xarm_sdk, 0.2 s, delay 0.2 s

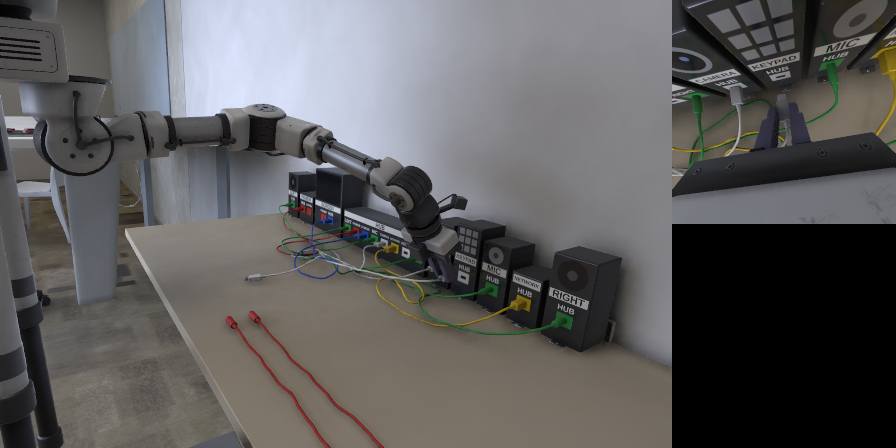R 866 -301 64, 55 2 -84, 1 -100 -1, 16. Base. Camera 215 -871 380, 53 81 -25, 84 -54 4
arm.set_servo_cartesian([865.8, -300.8, 64.2, -179.4, -33.2, 0.4])
arm.set_gripper_position(122)
base.move(0.0, 0.0, 0.0)

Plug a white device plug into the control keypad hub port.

arm.set_servo_cartesian([877.9, -301.0, 55.0, -179.3, -33.4, 0.1])
arm.set_gripper_position(0)
base.move(0.2, 0.0, 0.0)
